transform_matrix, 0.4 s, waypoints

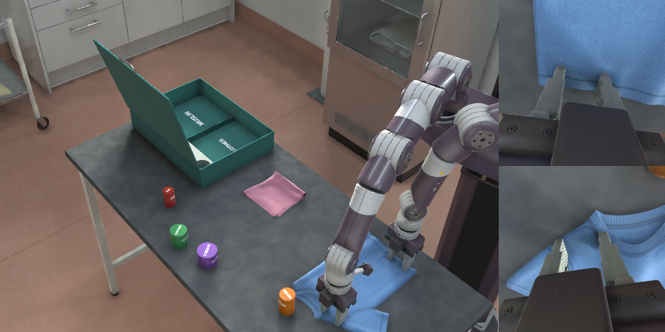R 561 -166 14, -1 -1 -100, -21 -98 1, 42. L 296 -116 14, 0 0 -100, -21 -98 0, 42. Base. Camera 1388 226 1317, -58 -47 -66, -63 78 0
right matrix: 0.978 -0.210 -0.006 0.561 -0.210 -0.978 -0.006 -0.166 -0.005 0.007 -1.000 0.014; gripper: 0.042
left matrix: 0.979 -0.206 0.002 0.296 -0.206 -0.979 0.000 -0.116 0.002 0.000 -1.000 0.014; gripper: 0.042
base: 0.000 0.000 0.000

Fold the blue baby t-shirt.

right matrix: 0.978 -0.210 -0.009 0.560 -0.210 -0.978 -0.006 -0.166 -0.008 0.007 -1.000 0.011; gripper: 0.035
left matrix: 0.979 -0.205 0.001 0.296 -0.205 -0.979 0.000 -0.115 0.001 0.000 -1.000 0.011; gripper: 0.035
